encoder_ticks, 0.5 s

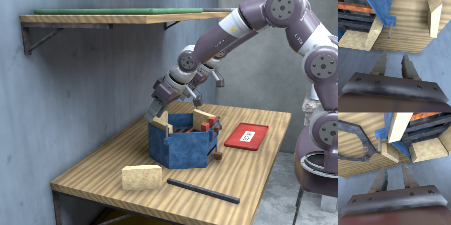R joints -15 18 12 94 -21 23 32, 579 -85 196, 57 0 -82, 1 100 1, 40. L joints 2 14 12 101 12 19 -16, 566 192 197, 57 -5 -82, 7 100 -2, 40. Torso joints 689. Base. Camera 77 1086 513, 42 -86 -29, -90 -44 -1
1880,2255,2182,3117,1810,2315,2415,40,2072,2206,2181,3194,2188,2267,1867,40,689,0,0,2048

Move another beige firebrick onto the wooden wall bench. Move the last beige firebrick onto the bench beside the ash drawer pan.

1741,2176,2229,3149,1612,2488,2885,40,2061,2173,2261,3163,2490,2299,1425,40,689,0,0,2048
